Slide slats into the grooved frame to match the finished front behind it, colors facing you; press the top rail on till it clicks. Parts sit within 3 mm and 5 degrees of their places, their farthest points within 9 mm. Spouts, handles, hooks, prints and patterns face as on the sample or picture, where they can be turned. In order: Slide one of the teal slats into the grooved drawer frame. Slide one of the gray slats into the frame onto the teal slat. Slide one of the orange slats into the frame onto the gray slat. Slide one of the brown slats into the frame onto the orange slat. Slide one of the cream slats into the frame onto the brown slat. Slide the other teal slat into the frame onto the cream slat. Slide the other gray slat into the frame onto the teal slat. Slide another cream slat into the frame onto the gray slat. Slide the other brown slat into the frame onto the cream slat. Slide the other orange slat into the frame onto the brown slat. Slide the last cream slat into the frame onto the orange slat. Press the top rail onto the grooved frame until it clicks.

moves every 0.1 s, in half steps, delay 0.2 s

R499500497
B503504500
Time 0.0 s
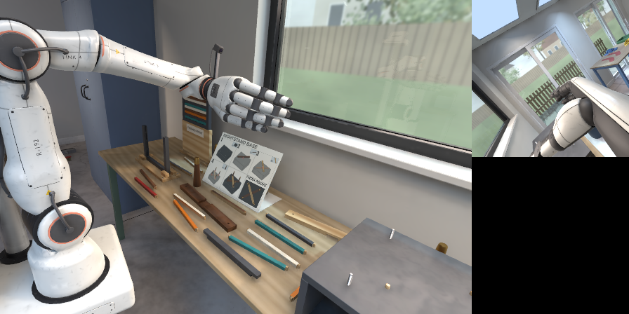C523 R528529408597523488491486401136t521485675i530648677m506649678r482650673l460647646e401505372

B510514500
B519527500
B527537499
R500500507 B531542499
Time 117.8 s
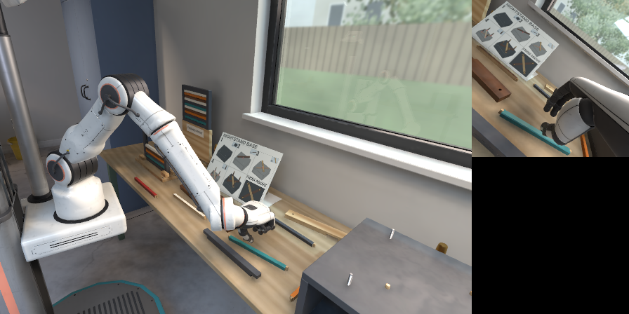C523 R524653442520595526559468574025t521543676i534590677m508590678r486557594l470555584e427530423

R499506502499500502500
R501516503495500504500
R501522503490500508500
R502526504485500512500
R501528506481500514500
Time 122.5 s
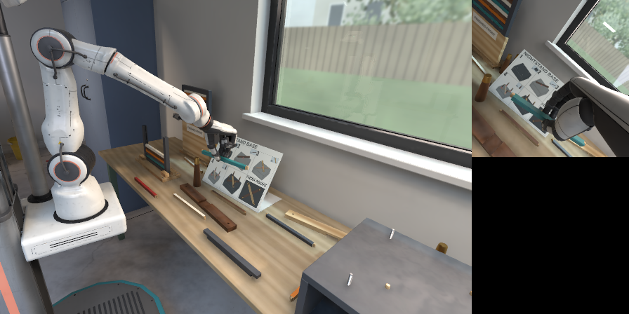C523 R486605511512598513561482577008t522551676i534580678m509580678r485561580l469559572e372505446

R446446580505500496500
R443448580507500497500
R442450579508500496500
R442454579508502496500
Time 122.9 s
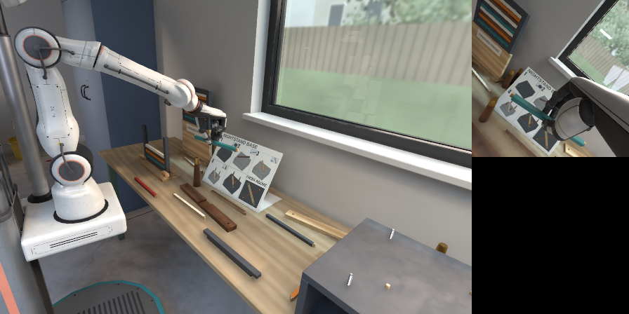C523 R476593528515598516560478577008t522551676i534580678m509580678r485561580l469559572e364505443

R442460575509504497500
R444464568510504500500
R441470566510504500500
R441474566511504502500
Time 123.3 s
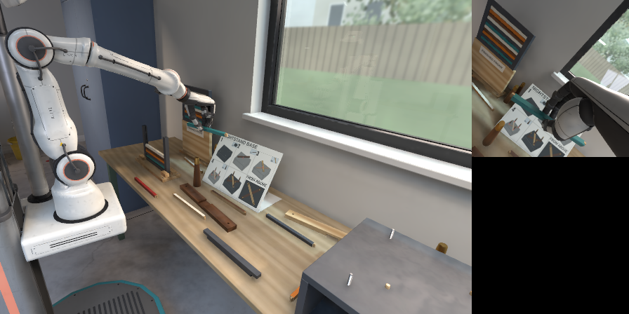C523 R464583545519596520561473575008t522551676i534580678m509580678r485561580l469559572e361506438

R437476568511504505500
R431482569510504507500
R429488570509504508500
R425496572509506508500
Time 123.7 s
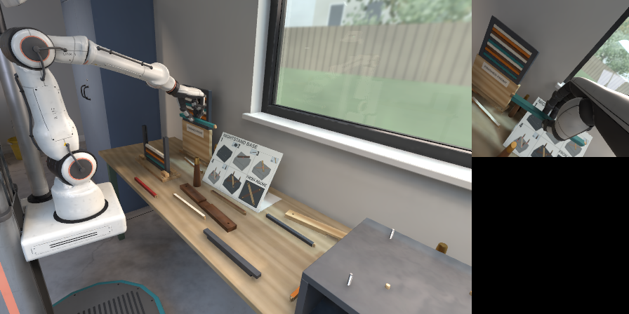C523 R451578561519595525564469570008t522551676i534580678m509580678r485561580l469559572e362506436

R422502573508506510500
R420512569506504509500
R419518566504504508500
R420526562503504507500
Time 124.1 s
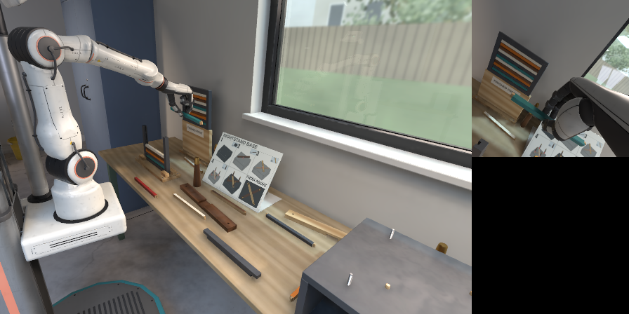C523 R435576577516594529569469566008t522551676i534580678m509580678r485561580l469559572e367505439

R418534560502504504500
R419542559498506499500
R419544559496506495500
R419550556494504491500
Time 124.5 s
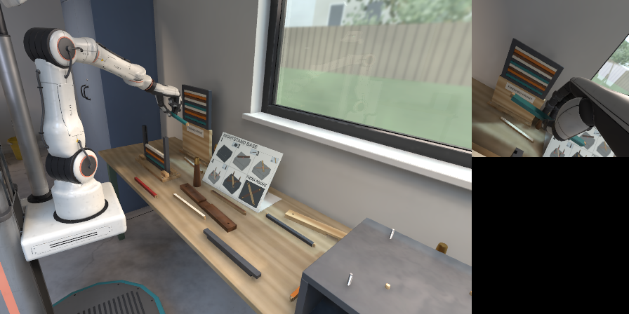C523 R417582591513594530572470562008t522551676i534580678m509580678r485561580l469559572e370505449

R421552553493502488500
R422554551493502488500
R426554549493502488500
R437546540496500492500t500518494i498493498m500490495
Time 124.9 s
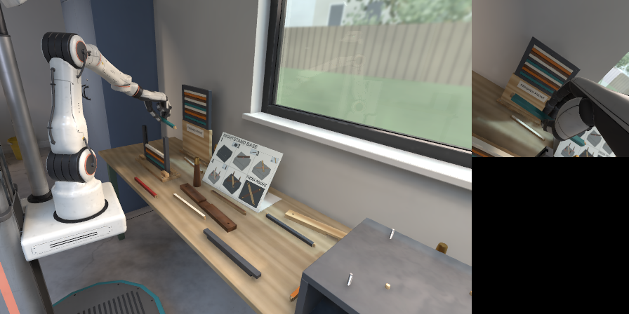C523 R400593604521594525573468561008t522551676i534580678m509580678r485561580l469559572e369507466

R451536530498498496500
R468524519499498497500
R483514510
R493504503
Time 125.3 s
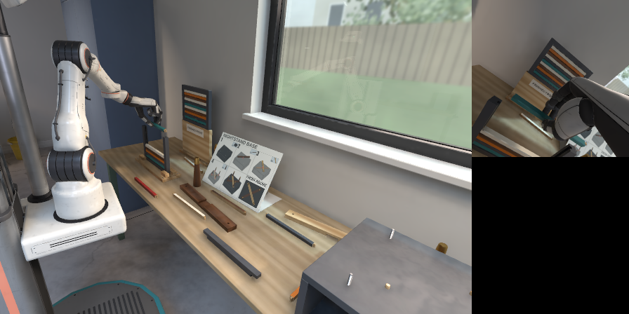C523 R386603613528594521571465561008t522551676i533580678m509580678r485561580l469559572e363513482

Rt499517495m499491496
hold
Ri499493498
Rt500516495i499494498m499492496
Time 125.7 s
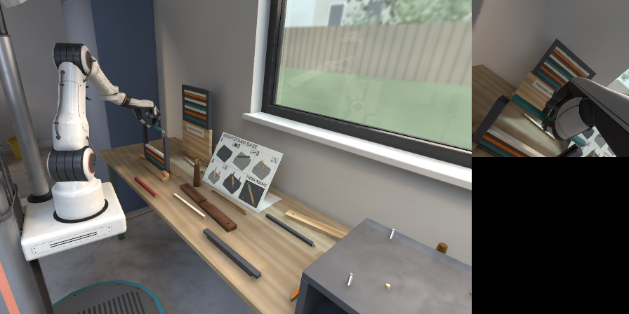C523 R383605615528594521570465562008t521551676i533580678m509580678r485561580l469559572e362514484

Rt500515495
R502498497t500514495i499495498
R503498495
hold
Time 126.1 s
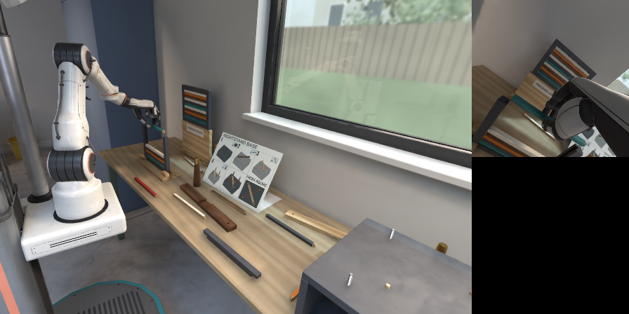C523 R384605615528594521570465562008t521550677i533580678m509580678r485561580l469559572e362514484

R501498496500502500500t500518495i499493498m500491496
Rt500520494i499492498m500490496
Rt500520493i499492497m499490495
R501502498498498499500t500519493i499493497m499490495
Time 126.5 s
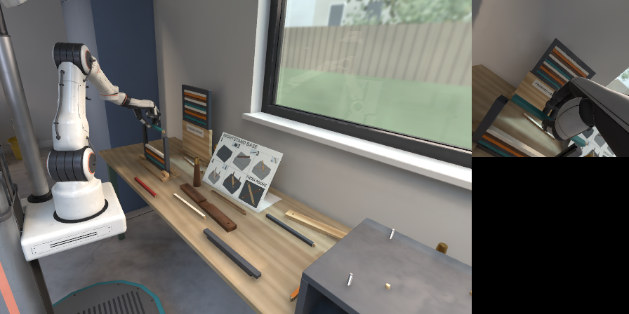C523 R384605614528594521571465561008t521550677i533580678m509580678r485561580l469559572e362514484

R503508499496496499500t500516495i499494498m499491496
R503514499494496498500
R500516500t500517495
R498514499498498499500
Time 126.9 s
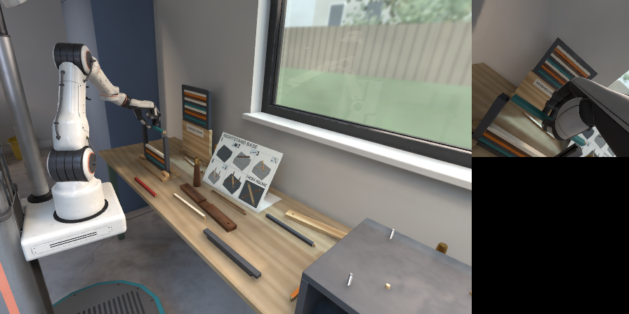C523 R384607614529594519570466563008t521551676i534580678m509580678r485561580l469559572e362514484

R496508495500496500500t500516495
R495502497
R496500502502498501500t499514495i499495498m499492496
R497502505502500501500t499513496
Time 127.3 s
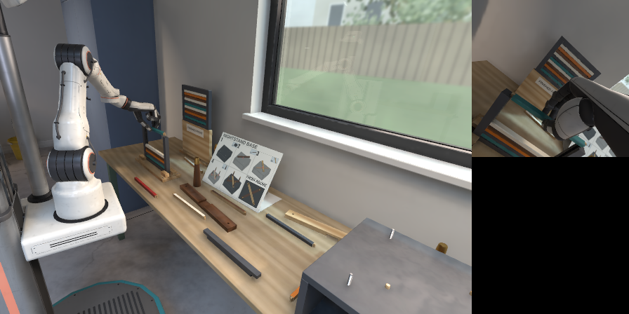C523 R384610614529594519568466565008t521551677i534580678m509580678r485561580l469559572e362515485

R499504502503500502500
R499504497505500503500t500515495i499494498
R499502497505500503500t501517495m500492496
R499504494502502504500m500491496
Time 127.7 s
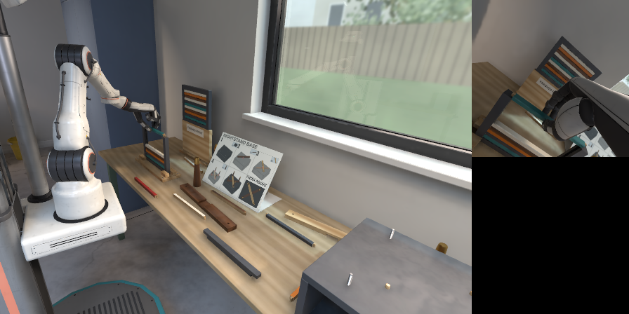C523 R383611615528594520568466565009t520550677i534580678m508580678r485561580l469559572e362515486

R496504492i498493498
R496502492501502503500
R497500493497502505500
R504500498491500510500t500514495
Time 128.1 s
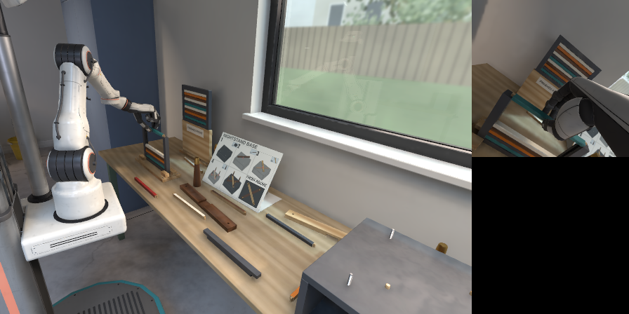C523 R383611615526594522570466563008t521552676i534581678m509581678r485561580l469559572e362515485

R511500502485500519500t500513496m499490496
R512500503482500524500t500512496i499492497
R511498505480498523500i499493498
R508498503486498517500i499494498
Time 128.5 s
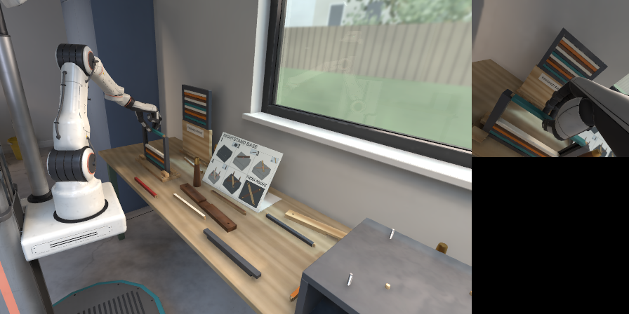C523 R383612615516598514573479565008t521551676i534581678m509581678r485561580l469559572e364515486

R504502501494500508500
R501502498
hold
hold
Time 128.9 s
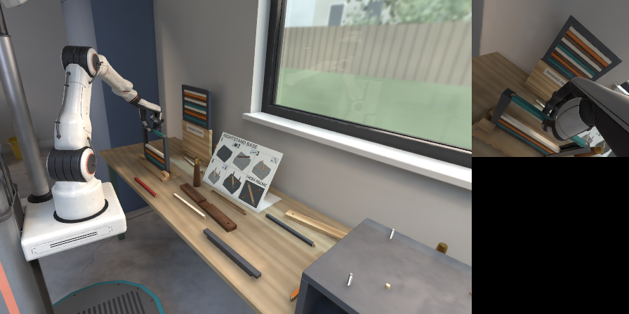C523 R384612615506600505574492567009t521550677i534580678m509580678r485561580l469559572e366516488

Rt501514496m500493496
hold
R501502498
R501508498m499492497
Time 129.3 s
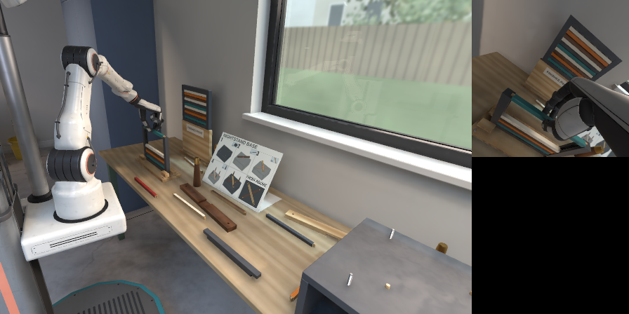C523 R384612615506600506574491567009t521550677i534580678m509580677r485561580l469559572e366516489

R498518499
R498532499t501515495
R500544500
R501552498
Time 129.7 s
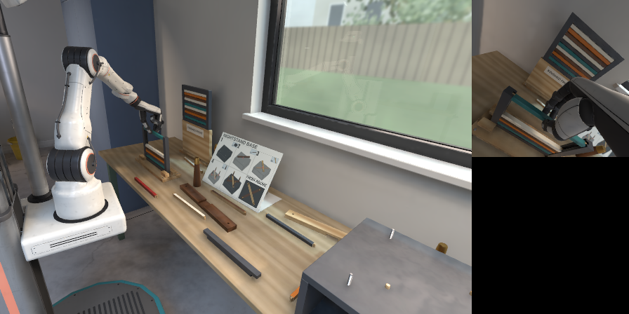C523 R384616615506600505574492566009t521550677i534580678m509580678r485561580l469559572e366517489

R499560497
R499560497
R499554497
R499548497m500491496
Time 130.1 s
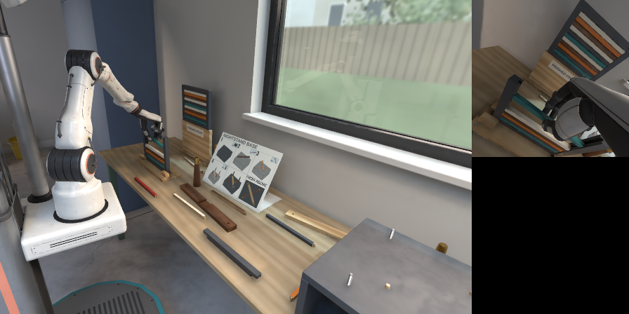C523 R384628615506600505574492567008t521551676i534580678m509580678r485561580l469559572e366519494

R499538497
R500522500i498494498
R499510497
R499504497
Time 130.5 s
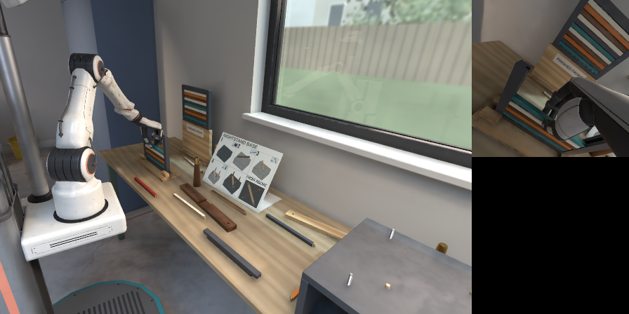C523 R384638615507600506574491567008t521551676i534581678m509580678r485561580l469559572e365522498

hold
Rt502516495i499493497
hold
R501500498t501508498i500497499m499495498
R501498498t500499500i500500501m500499500
Ri500501500m500501500
Rt500499500i499502500m500502500
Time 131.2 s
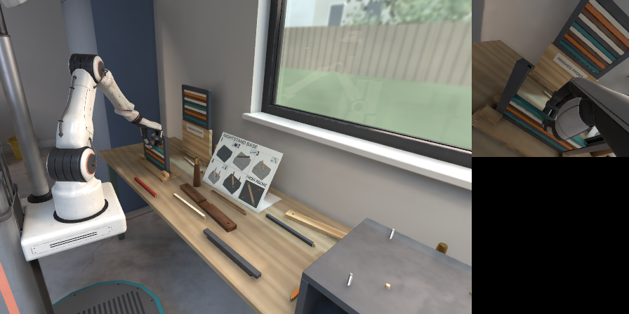C523 R384638616507600506574491567009t520551676i533581678m509580678r485561580l469559572e365523498

R501494496t500499500i499503500m500502500
R501484496t500498500i500503500m500503500
R502468497t501493500i500507500m500508500r500499502l501498504
R502454497t501495500i501506500r500497509l500498504
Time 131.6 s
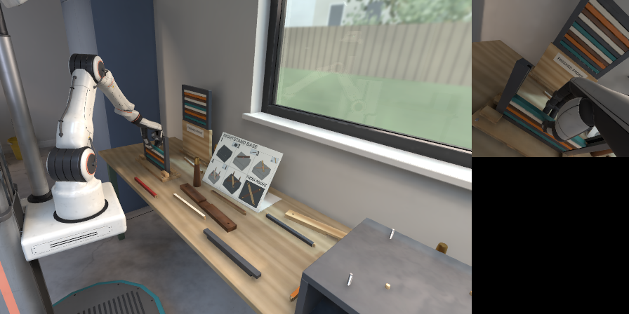C523 R384638615507600506574491567013t520548677i533583678m509583678r485561580l469559572e365522498

R511438491r500499507l501497508
R528424480r500499504l501499505
R546420468r500500503l501500504
R560424458r500500503l501500502
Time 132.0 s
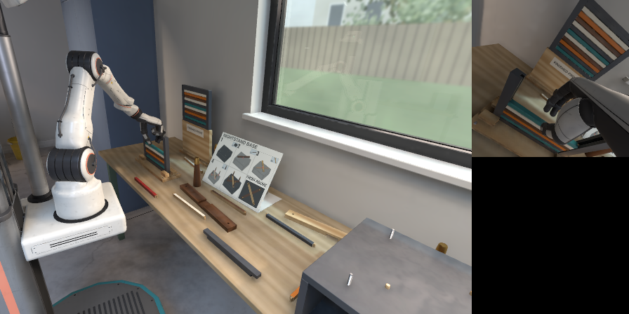C523 R385629615507600506574491566026t521543677i533590678m509590678r486558587l469557578e366519494

R570432453r500500503l500500502
R576434448501500498500r500500503l500500502
R577440446l500500502
R579446444499500497500r500499502
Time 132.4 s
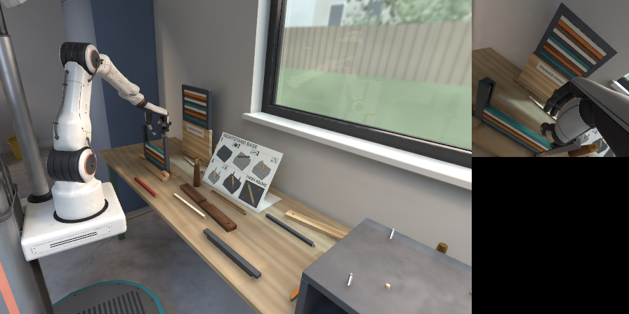C523 R397613607506600506574491567026t521543677i534590678m509590678r486558590l469556582e370512481

R580450446501500496500l501499501
R583452445r500499501
R584454443501502498500
R584456443502502497500
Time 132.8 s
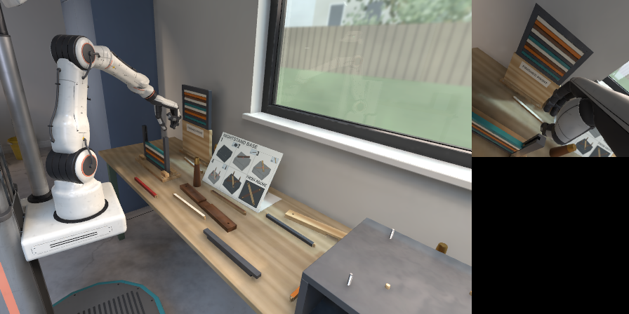C523 R414601595508599507574489567026t521543677i534590678m509590678r486558593l469556584e373508468

R585458442
R585460442501500496500
R587464443501500496500
R587464443502502497500
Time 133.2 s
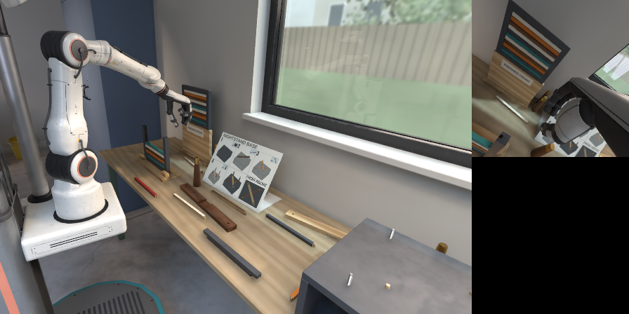C523 R433592583509599509574487566026t521543677i534590678m509590678r486557593l470555584e373506457

R588466441503502495500
R588470441
R588474441501500496500
R589476440503502495500
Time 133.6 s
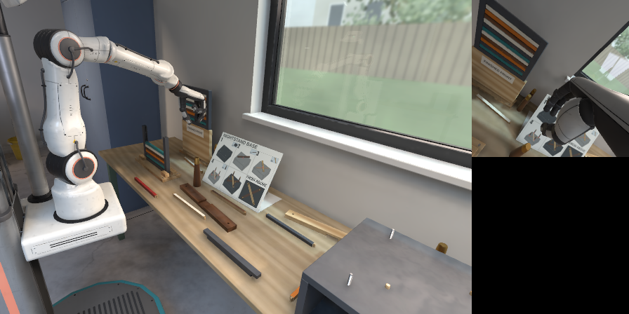C523 R452584571511599511573484566026t521543677i534590678m509590678r486557593l470555584e373505451

R590482438503502495500
R589486440
R592490439502500494500
R593496437
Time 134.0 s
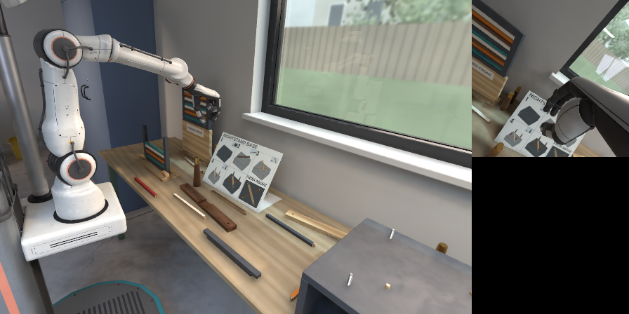C523 R471580559513598513573482566026t521543677i534590678m509590678r486557593l470555584e373505450

R591502436502502494500
R590508438503502495500
R587516438503502495500
R587522436502502494500
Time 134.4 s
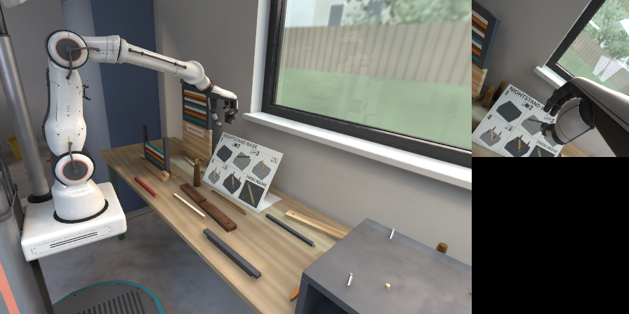C523 R492579546516598515572479566026t521543677i534590678m509590678r486557593l470555584e378506452

R584530436502502494500
R580536438501502491500
R575544439501502488500
R570548439501502488500
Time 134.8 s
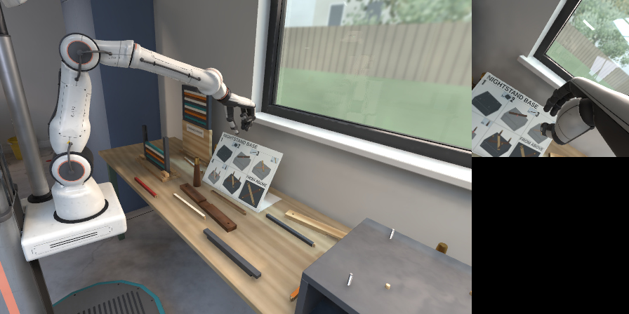C523 R511583533518597517572475565026t521543677i534590678m509590678r486557593l470555584e388507454

R566554438499502487500
R563562439498502489500
R556566442497502491500
R554570442497502491500
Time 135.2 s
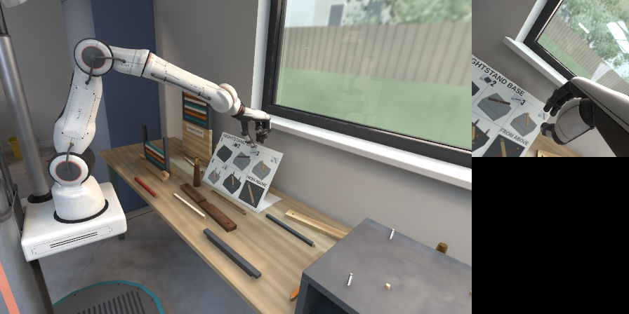C523 R528594520526595517571469564026t521543677i534590678m509590678r486557593l470555584e398510455

R551574443496502492500
R546576442
R544576443500502500500
R542578441503502502500
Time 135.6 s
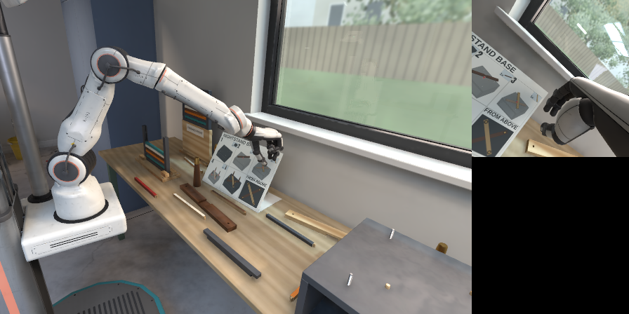C523 R541609507531594515570467564026t521543677i534590678m509590678r486557593l470555584e410515454

R541580443505502503500
R538580444506500506500
R535582441506500506500
R533584440507500504500
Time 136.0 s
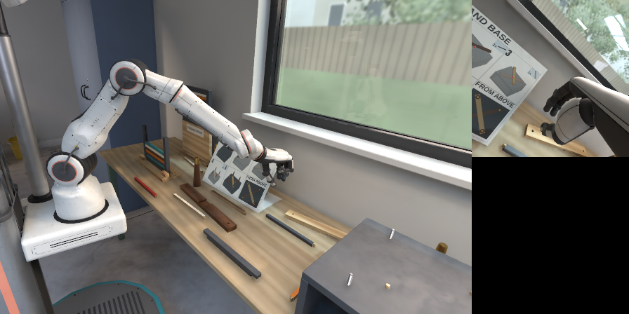C523 R551627494529594516571467563026t521543677i534590678m509590678r486557593l470555584e424524451

R528576449506502502500
R522564457503502502500
R517546468
R510530478
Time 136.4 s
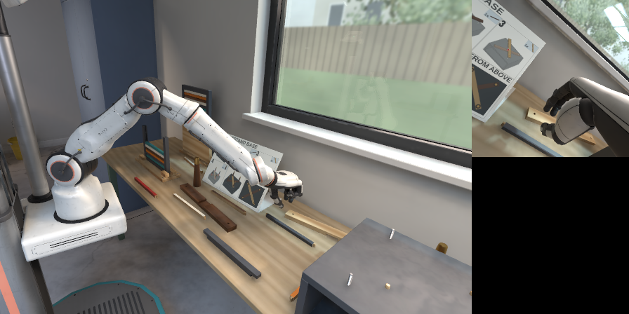C523 R558645482525595521572468561026t521543677i534590678m509590678r486557594l470555584e437536445

R503516488
hold
hold
R497498501
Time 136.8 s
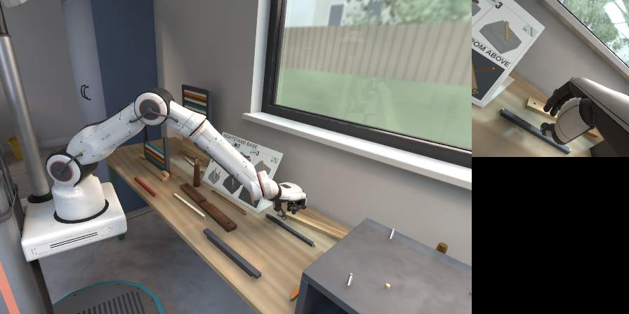C523 R561653477524595521573468561026t521543677i534590678m509590678r486557594l470555584e441542443

hold
R499502502
R499510502499500502500
R501518503494500508500
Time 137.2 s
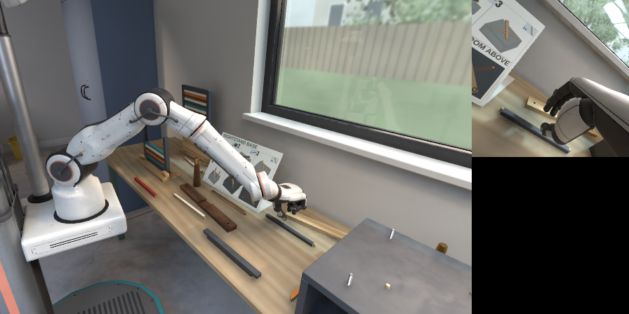C523 R561653477525595521573468561026t521543677i534590678m509590678r486557594l470555584e441542443

R501522506488500514500
R503524507484500516500
R503526507484500516500
R504530505488502514500
